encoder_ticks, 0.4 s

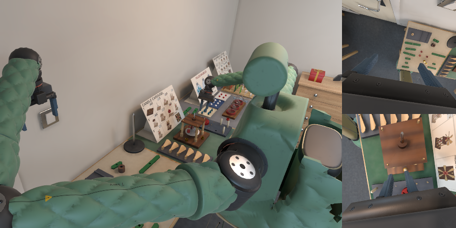R joints 46 94 -67 98 -66 70 82, 546 -707 197, -2 38 -93, 100 7 1, 30. L joints 109 59 -91 103 103 -103 45, 742 362 574, 0 0 -100, 0 -100 0, 110. Torso joints 771. Base. Camera -8 764 1051, 42 -75 -50, -85 -52 6
2573,3120,1284,3167,1292,2840,2981,30,3292,2714,1017,3214,3223,875,2565,110,771,0,0,2048

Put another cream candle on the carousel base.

2598,3173,1193,3175,1302,2849,2781,30,3303,2713,1005,3213,3228,879,2563,110,769,0,0,2048
